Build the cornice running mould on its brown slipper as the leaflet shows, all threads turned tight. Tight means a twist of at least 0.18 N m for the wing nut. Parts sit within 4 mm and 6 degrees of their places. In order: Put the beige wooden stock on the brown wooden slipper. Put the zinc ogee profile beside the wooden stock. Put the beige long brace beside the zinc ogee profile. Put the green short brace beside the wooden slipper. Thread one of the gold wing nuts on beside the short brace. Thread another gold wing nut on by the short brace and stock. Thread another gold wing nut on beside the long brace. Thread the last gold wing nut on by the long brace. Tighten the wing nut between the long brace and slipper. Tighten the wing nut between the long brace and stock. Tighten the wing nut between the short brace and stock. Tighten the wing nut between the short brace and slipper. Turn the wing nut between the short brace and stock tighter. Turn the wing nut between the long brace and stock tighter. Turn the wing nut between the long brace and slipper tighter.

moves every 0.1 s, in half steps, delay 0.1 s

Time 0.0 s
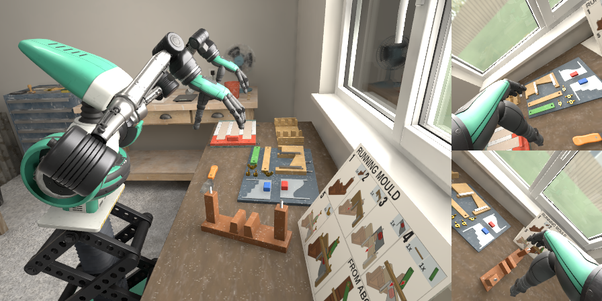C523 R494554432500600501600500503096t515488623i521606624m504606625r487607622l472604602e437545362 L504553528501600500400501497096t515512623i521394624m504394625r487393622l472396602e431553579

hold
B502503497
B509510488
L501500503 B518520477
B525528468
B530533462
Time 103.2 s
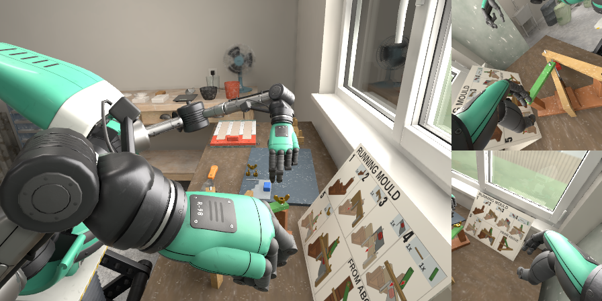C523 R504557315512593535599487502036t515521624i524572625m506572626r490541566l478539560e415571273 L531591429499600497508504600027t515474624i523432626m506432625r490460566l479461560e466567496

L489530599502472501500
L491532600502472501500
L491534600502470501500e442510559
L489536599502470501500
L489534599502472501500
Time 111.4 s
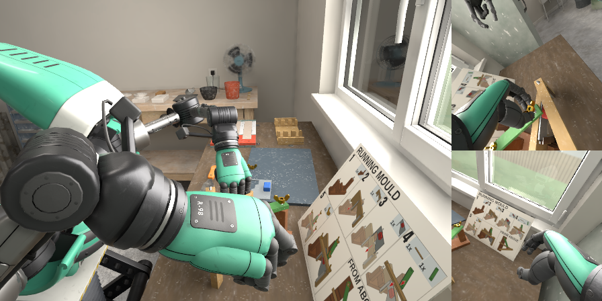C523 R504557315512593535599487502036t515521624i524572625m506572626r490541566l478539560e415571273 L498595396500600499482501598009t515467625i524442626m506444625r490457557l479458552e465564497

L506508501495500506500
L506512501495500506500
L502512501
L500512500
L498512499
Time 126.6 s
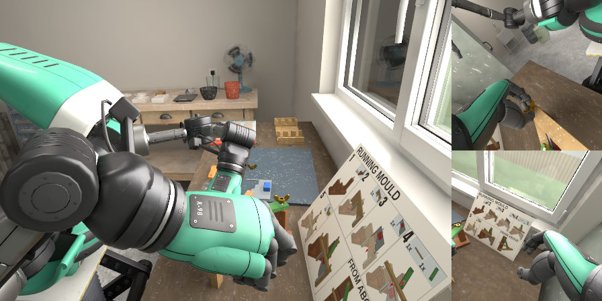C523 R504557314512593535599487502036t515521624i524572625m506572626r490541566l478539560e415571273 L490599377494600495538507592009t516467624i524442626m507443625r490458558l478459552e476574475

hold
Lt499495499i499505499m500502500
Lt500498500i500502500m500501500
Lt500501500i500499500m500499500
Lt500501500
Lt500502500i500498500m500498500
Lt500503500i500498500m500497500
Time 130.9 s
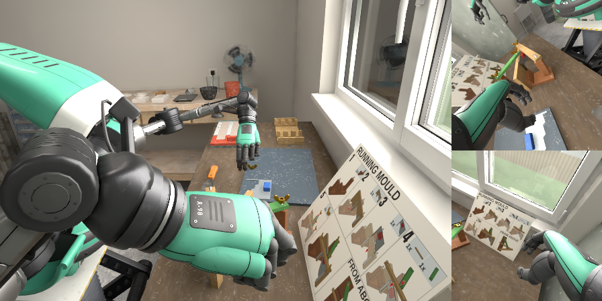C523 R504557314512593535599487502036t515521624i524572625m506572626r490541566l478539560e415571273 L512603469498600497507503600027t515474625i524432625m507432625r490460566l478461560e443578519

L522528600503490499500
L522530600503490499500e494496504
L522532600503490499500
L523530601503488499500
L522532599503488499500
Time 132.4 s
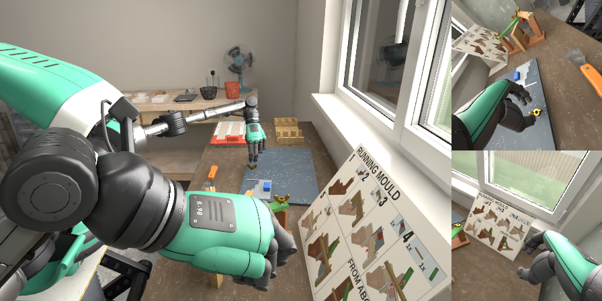C523 R504557314512593535599487502036t515521624i524572625m506572626r490541566l478539560e415571273 L523621517499600500490500599027t515474625i524432625m507432625r490460566l478461560e446580517

L501536498
L500532500
L500528500
L500516500
hold
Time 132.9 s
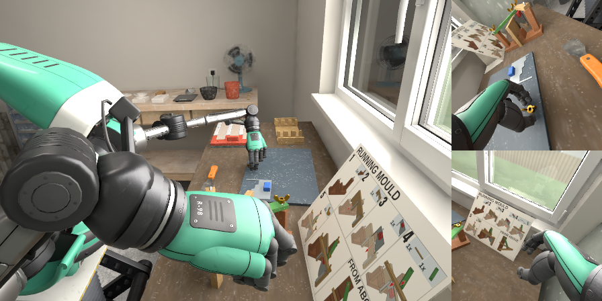C523 R504557314512593535599487502036t515521624i524572625m506572626r490541566l478539560e415571273 L523630517499600500490500599027t515474625i524432625m507432625r490460566l478461560e447583517

hold
Lt500494500i500504500m500505500
hold
Lt500493500i500505500m500505500
Lt500493499i500505500m500505500
Lt500493499i500505500m500505500
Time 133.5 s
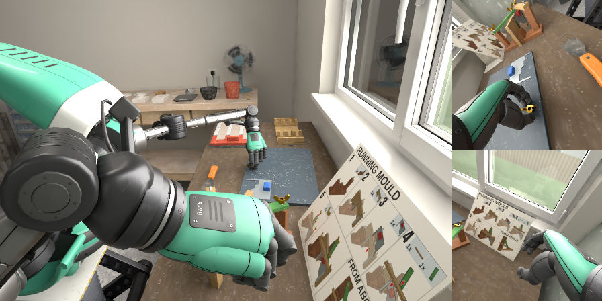C523 R504557314512593535599487502036t515521624i524572625m506572626r490541566l478539560e415571273 L523630517499600500490500599017t515469625i524437625m507438625r490460566l478461560e447584517

Lt500494499i500505500m500505500
Lt500499500i500501500m500501500
L500502500t500495498i499502499m499502498r500500499l500500499
Lt500492497i499502499m499503498r500500497l501500497
hold
Lt501492498i500504499m500504499r500500497
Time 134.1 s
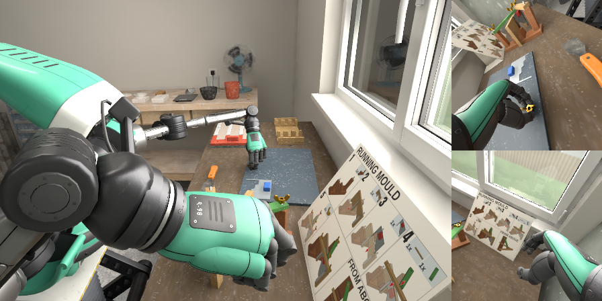C523 R504557314512593535599487502036t515521624i524572625m506572626r490541566l478539560e415571273 L523630517499600500490500599011t515466624i524440625m506441625r490460564l478461559e447584516

Lr500500497l501500498
Lt500493498l500500498
Li499503499r500500497l500500498
Ll500500498
L500496500
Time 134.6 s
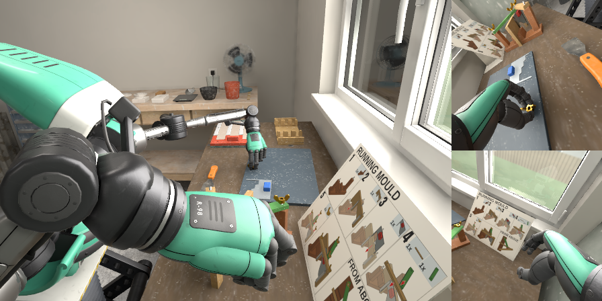C523 R504557314512593535599487502036t515521624i524572625m506572626r490541566l478539560e415571273 L523630517499600500490500599010t515466624i524441625m506441625r490460560l479461555e447584516

L500486500r500499498l500499498
L500472500
L500460500e497480501
L498454499r500498499l500499499
L500454500
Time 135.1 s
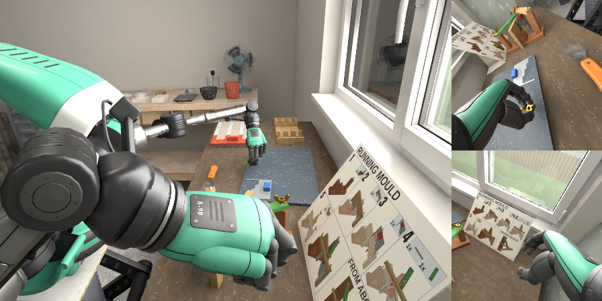C523 R504557314512593535599487502036t515521624i524572625m506572626r490541566l478539560e415571273 L523622517500600500490500599010t515466624i524441625m506441625r490459557l478459552e447580517

L500466500t500495499i499502499m500503499r500499500
L500484500r500500501l501500501
Lr500501502
Ll501501502
hold
L493496490500498500500
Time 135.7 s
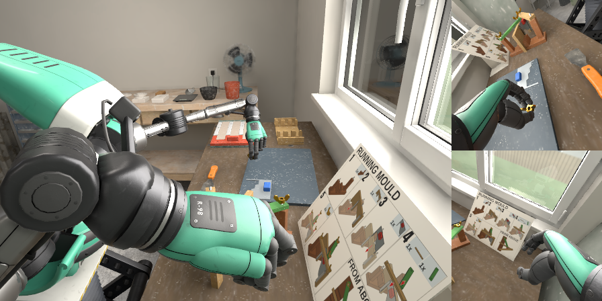C523 R504557315512593535599487502036t515521624i524572625m506572626r490541566l478539560e415571273 L523618517499600500490500599011t515466624i523440625m506441626r490458559l479460553e447579517

L483494475500494500500
L474490452501488498500
L464482430498482499500t500493498
L457476416498478499500i500503499m500504498
L458474410498476499500t500492498r500499499l500499499
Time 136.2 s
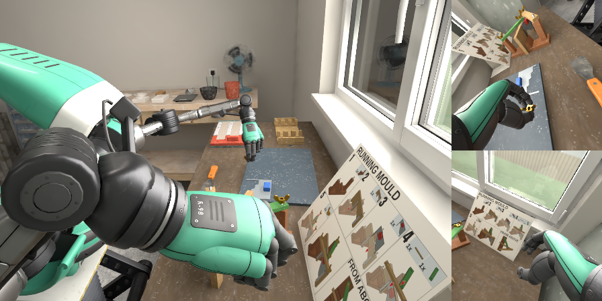C523 R504557315511593535599487502036t515521624i524572625m506572626r490541566l478539560e415571273 L518616508500600500482500598011t515466624i523440625m506441626r490458559l479460554e436580523

L460474406499476502500
L460472406497476501500
L460472406497476501500r499500499l500500499
L462472407497476501500
L462472407498476499500
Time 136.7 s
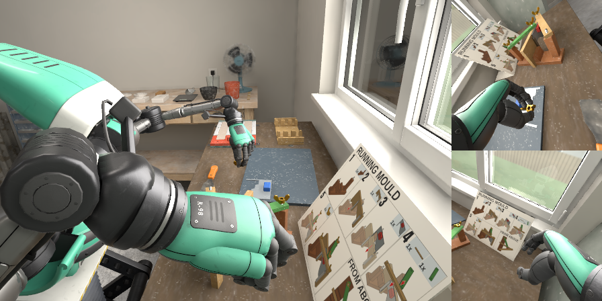C523 R504557314511593535599487502036t515521624i524572625m506572626r490541566l478539560e415571273 L506609481500600500459500591010t515466624i524440625m506441625r490458558l478459553e421577528

L462472407500474500500
L462472407500474500500
L463472408498476499500
L462472407497476501500e520490496
L462472405499474502500e534490494
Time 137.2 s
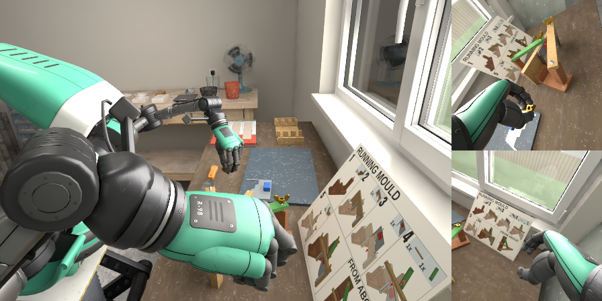C523 R504557314512593535599487502036t515521624i524572625m506572626r490541566l478539560e415571273 L496602457500600500439500580010t515466624i524440625m506441625r490458558l478459552e421575528

L463474408500474500500e544490490
L464478411499476502500e559492483
L468480421497480501500e558488479
L474488437498484499500
L484494459500488500500
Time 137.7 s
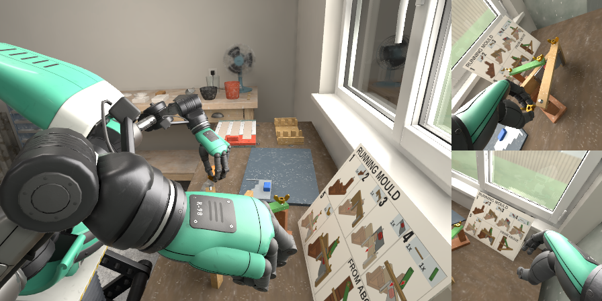C523 R504557314511593535599487502036t515521624i524572625m506572626r490541566l478539560e415571273 L487596434500600499424501565010t515466624i524440625m506441625r490458558l478459552e435572523

hold
hold
hold
hold
L497504501502500496500
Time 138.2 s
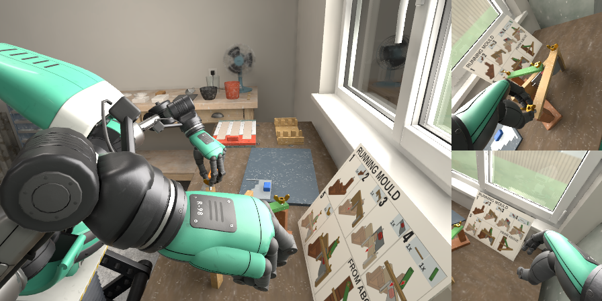C523 R504557315512593535599487502036t515521624i524572625m506572626r490541566l478539560e415571273 L486595430500600499422500562010t515466624i524440625m506441625r490458558l478459552e437572522

L497510501503500495500
L497512501
L499512502
L500512500
L500512500
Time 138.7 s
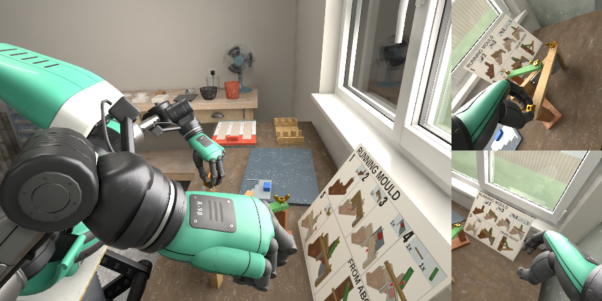C523 R504557314512593535599487502036t515521624i524572625m506572626r490541566l478539560e415571273 L485598431502600501422501562010t515466624i524440625m506441625r490458558l478459552e436573523

hold
L500502500501502498500
L500502500503510499500
L500502500500522500500
L502502501500532500500
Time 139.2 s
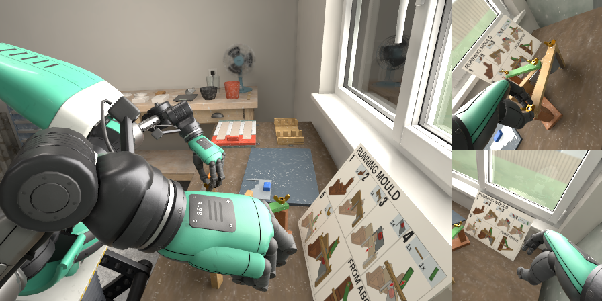C523 R504557314512593535599487502036t515521624i524572625m506572626r490541566l478539560e415571273 L485599431503600501424502565010t515466624i524441625m506441625r490458558l478459552e436573523

L502502501500536500500
L500502500500536500500
L500500500500534500500
L502500501500530500500
L502502501500522500500
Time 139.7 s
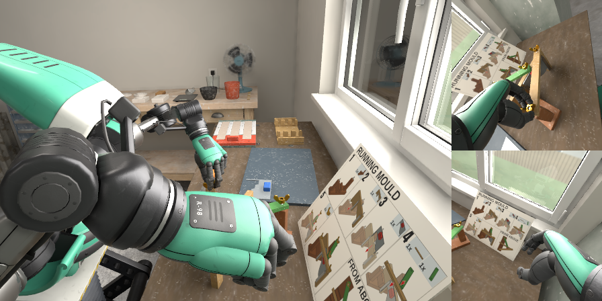C523 R504557314512593535599487502036t515521624i524572625m506572626r490541566l478539560e415571273 L485599431503600501446501584010t516466624i524440625m506442625r490458558l478459552e435575523

L500502500500512500500
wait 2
Lt499494498m500502499
Lt500498500i500501500m500501500
Lt500501500i500499500m500499500
Lt500501500i500499500m500499500
Lt500502500i500498500m500498500
L500500500t500502500i500497500m500497500
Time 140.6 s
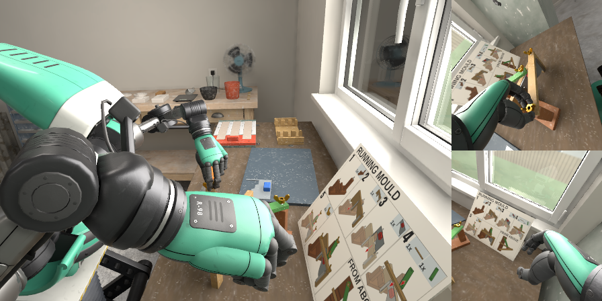C523 R504557314512593535599487502036t515521624i524572625m506572626r490541566l478539560e415571273 L486599431503600500455501589012t516467625i524439625m506441625r490458558l478459552e435575523

Lt500506500i500494500m500493500r500500501l500500501
Lt499506500m500493500r500500503
Lr500500504l501503503
Lr500500504l501503504
L500496500r500500503l501502503
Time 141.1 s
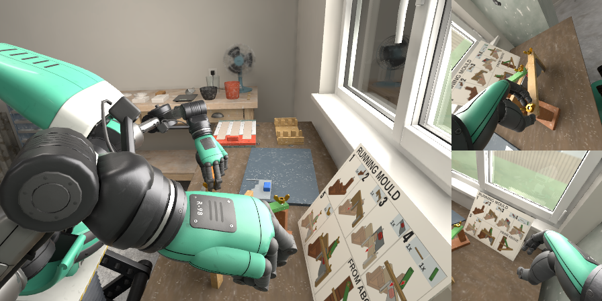C523 R504557314512593535599487502036t515521624i524572625m506572626r490541566l478539560e415571273 L486599431503600500455501589026t515474625i524433625m506433625r490458561l478461554e435576523

L500482500
L500466500r500500502l501500502
L498458499
L500460500l500500501e509484495
L500474500r500501501l500499501e503486499
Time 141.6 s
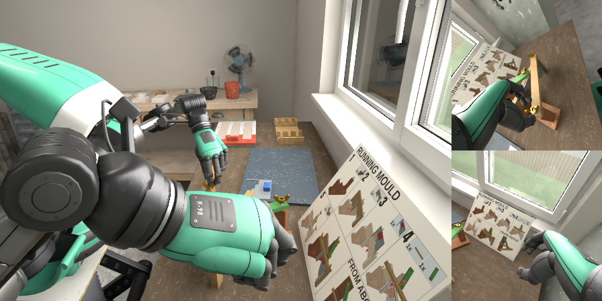C523 R504557314512593535599487502036t515521624i524572625m506572626r490541566l478539560e415571273 L486593431503600500455501589027t515474625i524433625m506432625r490458564l479462558e437574522

hold
hold
Lr500501501
Ll500500501
hold
Rt505502500i500504500m500501500
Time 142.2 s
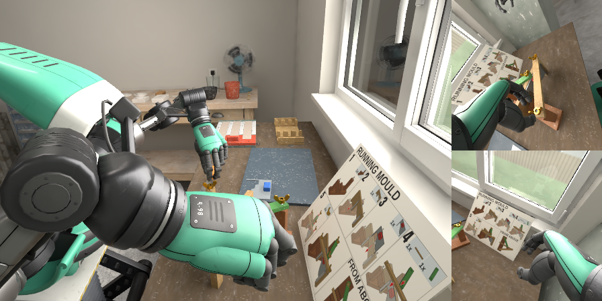C523 R504557314511593535599487502036t515521624i524572625m506572626r490541566l478539560e415571273 L486590431503600500455501589027t515474625i524433625m506432625r490460566l479461559e437572522

Rt528514498i501522499m500512502r500499507l501500501
Rt548535486i502545491m500535503r498507532l500500514
Rt547554469i502555481m499564488r494547553l492523540
Rt521562457i501543478m498564476r491592533l482564537
Rt493551462i500523484m498542476r490594499l481577513
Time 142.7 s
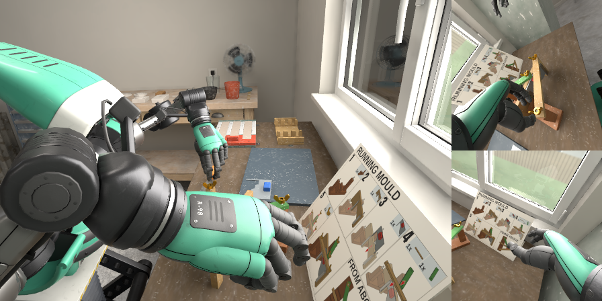C523 R504557314512593535599487502046t569563605i526625614m506623624r485564614l477547591e415571273 L486590431503600500455501589027t515474625i524433625m506432625r490460566l478461560e437572522

Rt485530477i500509492r499559477l487557489
Rt490512491i500502498m500503497l497521488
Rt496498505i501493506m500480514r503495503
Rt493488514i502484512m500422518r504448521l503477512
Rt485482517i503480515m501394480r507404499l512436505
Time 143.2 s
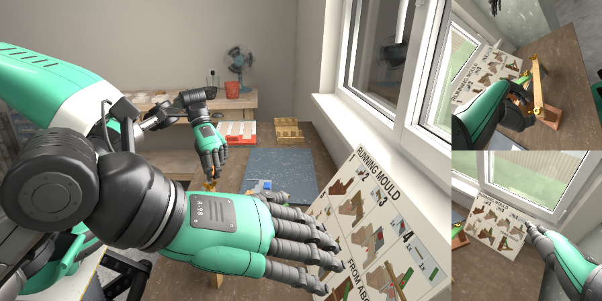C523 R504557314512593535599487502020t557601578i527635606m505638615r482637605l460615592e415571273 L486590431503600500455501589027t515474625i524433625m506432625r490460566l478461560e437572522

Rt479482513i501479513m501417445r507410456l517424473
Rt482487506m501466444r503449443l513449452
Rt489494502i500492504r501488462l508484462
Rt497497500i500497501m500501492r501500488
Rt500498501m500501497r500501494l501501495
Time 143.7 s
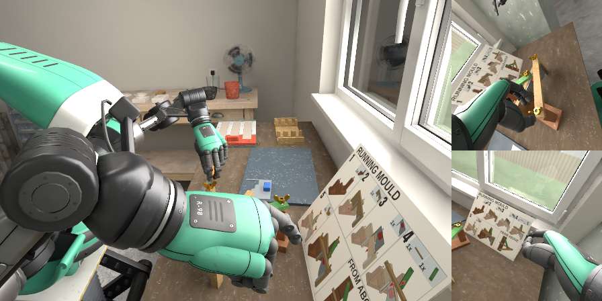C523 R504557314512593535599487502000t532580594i529611621m505540566r490537564l478537559e415571273 L486590431503600500455501589027t515474625i524433625m506432625r490460566l478461560e437572522

R498504510498498499500t501498501r500501496 L504492500498500499500t500494499i500504500m500505500
R496510527496494500500 L513480500496500498500
R490518550491488500500t500499500l500500499 L522476499493500497500t500494500i500504500m500505500
R484526577489482499500 L529480500488502492500i500504500m500505500
R479530594487480500500 L529488500485502491500t500497500i500504500m500505500
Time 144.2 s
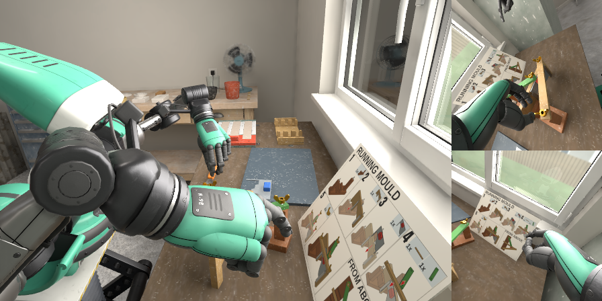C523 R502560322510594531599487509000t533578595i529610622m505540564r490537559l478538555e416571273 L489587430505600496455505589016t515469624i524437625m506438625r490460566l478461560e438572521

R475528601487480500500 L526494501484500492500t500496500i500504500m500505500
R475528601488480501500 L526498501484500492500t500495500i500505500m500505500
R475528601490482502500 L526500501483502490500i500505500m500505500
R473528600490482502500 L524504500483502490500t500495500i500505500m500505500
R473528600488482501500 L524506500483500490500t500495500i500505500m500505500
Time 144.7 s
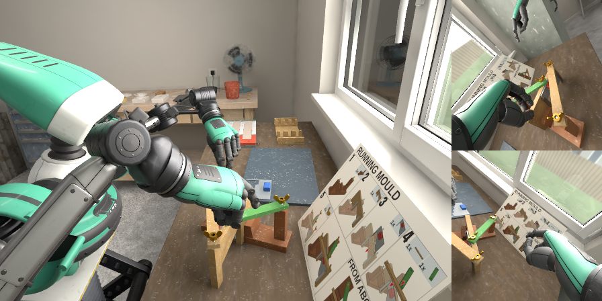C523 R496568348504598521596490527000t533578594i529610622m505540564r490537559l478538555e425569274 L496585430513597481458522588003t515463625i524444625m506446625r490460566l478461560e436575523

R472530599490482502500e561480526 L524506500485500491500t500495500i500505500
R472530599490482502500e564476532 L524508500483500490500t500496499i499502499m500502499
R472528599492482503500e570474539 L522508499482500492500t501485494i498507497m499507496r500500498l500499498
R472530599492482503500 L522510501482500492500t503473487i496513494m498513492r500500497l501500497
R470528598492484503500 L523508502483500490500t502481492i498509497m499510495l501499497
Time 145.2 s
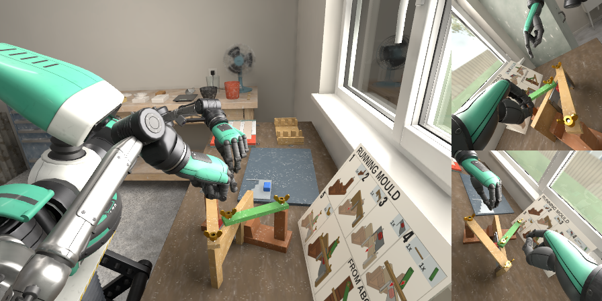C523 R489577377499599511589496545000t533578594i529610622m505540564r490537559l478538555e446562284 L504587429521591465461541583000t516456623i524449625m507450624r490460564l478461558e431578525

R468530598492484503500 L522512501483502490500t501491497i499505499m499505498r500500497l501499497
R468532598492484503500 L522512499483502490500t500499499i500501500m498500500r500500497
R468532598492484503500e568476578 L522512499483500490500t500499499m499500500l500500498
R469532596494486504500e560476581 L521514499482500492500m499500500r500499497l500500498
R468532593494486504500e553480584 L520514500484502492500r500499498
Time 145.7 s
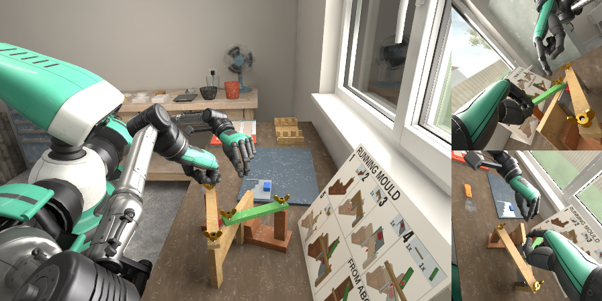C523 R481584400495600503583502556000t533578594i529610622m505540564r490537559l478538555e462558300 L509590428528583452466555576000t516458624i524449625m506450625r490460561l479460555e429581525

R470532579494486504500e542488575 L518512499486502491500r500499499l500499500
R477530560496490503500 L513508500488500492500r500499501l500500501e498506499
R484522534499494502500 L509506500
R491508514
L499502497498500499500
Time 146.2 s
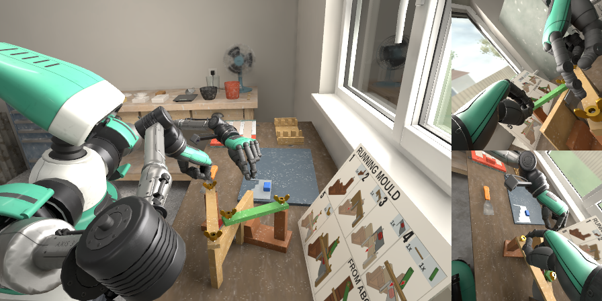C523 R475591417491600499577507564000t533578594i529610622m505540564r490537559l478538555e472554317 L514592428532577444469564570000t516458623i524449625m505450625r490458560l478460555e429583525

hold
L500500500500500500500
Lm501501499
L498502499
L498518499
L498534499
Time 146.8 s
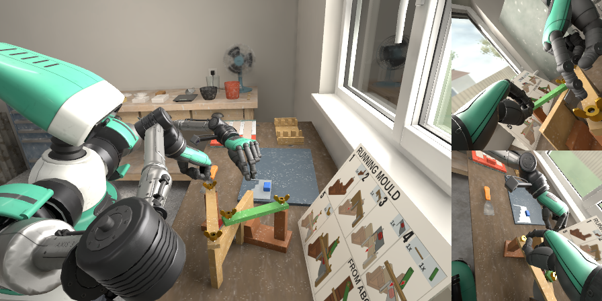C523 R475592416492600499577507564000t533578594i529610622m505540564r490537559l478538555e472554317 L513593428532576444469564570000t516458623i524449625m506450624r490458560l478460555e429584525

L499542502
L499540502
L500532500
L498522499
L498518499i499502499
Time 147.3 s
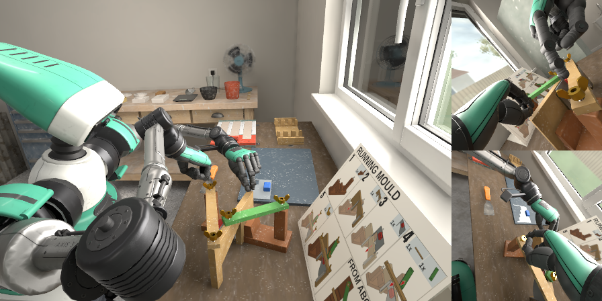C523 R475592416492600499577507564000t533578594i529610622m505540564r490537559l478538555e472554317 L513602428532576444469564570000t516458623i524449625m506450624r490458560l478460555e428587525

L498522499t501492498i498505498m499504499r500501500
L501528498t503481492i497512495m499511495
L501530498t505473484i495518491m498517490r500500498l501499499
L500528496m497519489l501499498
Lm496519489r500499497
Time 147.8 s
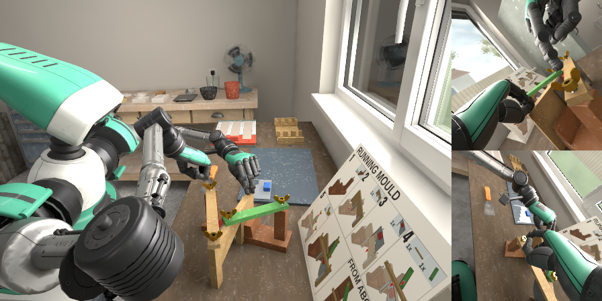C523 R475591417492600499577507564000t533578594i529610622m505540564r490537559l478538555e472554317 L513605429533575443470565569000t517449621i526447626m508448626r490459560l478460554e427588525

Lt502482489i494515493m497515491l500499498
Lt501486493i495513495m498513494
R504502497 Lt500490496i497511496m498511495
R500510487 Lt500490496i498514495r500500501l500501501
R498520477503500499500 Lt500492497i497513495m498511495
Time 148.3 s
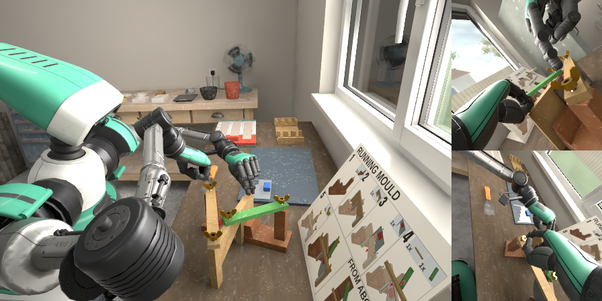C523 R475592416492600499577507563000t533578594i529610622m505540564r490537559l478538555e472555317 L513605429533575443470566569000t517448620i525445626m507448626r490458557l478458552e427588525

R499528479 L501522494t500498499i497510496m500508496r500500502l500501502
R501530489 Lt500504502i498507498m501505498r500500502
R495520502 Lr500501503l501501502
R488508512 Ll501501502
R486500526
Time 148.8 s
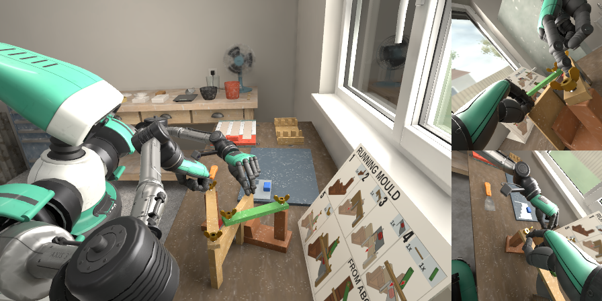C523 R474598413492600500577506564000t533578594i529610622m505540564r490537559l478538555e471558313 L513605429533575443470566569000t517448620i526445627m506448626r490459560l478460554e427588525

R488500541 Lr500500501l500500501
R510500544 Ll500500501
R533500538i502502499
R550500512i502503499
R552500487i502505498
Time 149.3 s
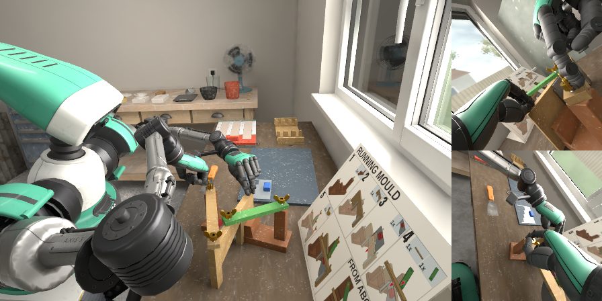C523 R474598422492600500577506563000t533578594i528607623m505540564r490537559l478538555e475556322 L513605429533575443470566569000t517448620i526445627m506448626r490459562l479460556e427588525

R539500463
R516500450i499504498
R489502453
R466502464i497499501
R454502490500500500500i498499501 Lr500500501
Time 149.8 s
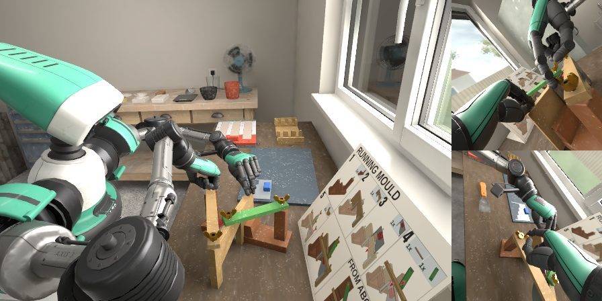C523 R479598413492600500577506564000t533578594i530615619m505540564r490537559l478538555e471559312 L513605429533575443470566569000t517448620i526445627m507448626r490459562l479460556e427588525

R454500514i498497501
R470500537i500496502 Li497507497
R492502549i501495502
R520502547i502496502
R542502533i503498500
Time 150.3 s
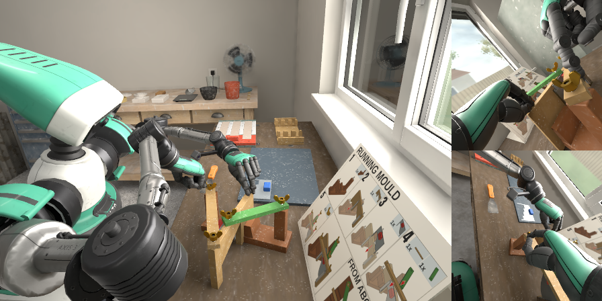C523 R471598420493600500577506563000t533578594i527609622m505540564r490537559l478538555e475557321 L513605429533575443470565569000t517448620i525444627m507448626r490459563l479460556e427588525

R552500507
R550500482
R532500460i500503499
R509502447i499503499
R482502454i498502500e478496452
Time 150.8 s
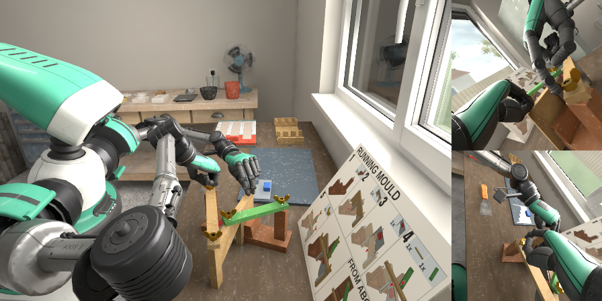C523 R481598419492600500577506564000t533578594i531608621m505540564r490537559l478538555e474559318 L513605429533575443470566569000t517447620i525444627m507448626r490459563l479460556e427588525

R462500469i497501500e484492473
R453500496e498490504
R457500522i499497501e512488527
R475502544e519484549
R500502553i502497502
